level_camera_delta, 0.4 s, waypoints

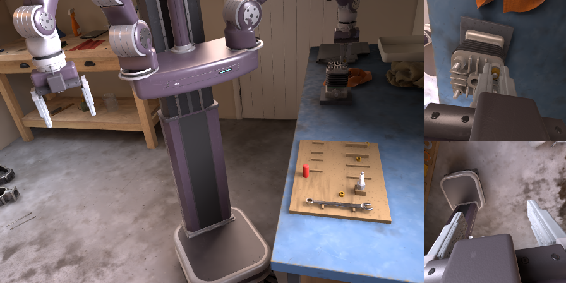R -394 340 764, 0 100 0, -93 0 -37, 94. L 498 533 1446, 0 100 0, 96 0 -27, 12. Base. Camera 706, -7 51 86, 99 13 0

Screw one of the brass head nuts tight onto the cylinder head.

R500500500 L500500501500610500488 B500500500
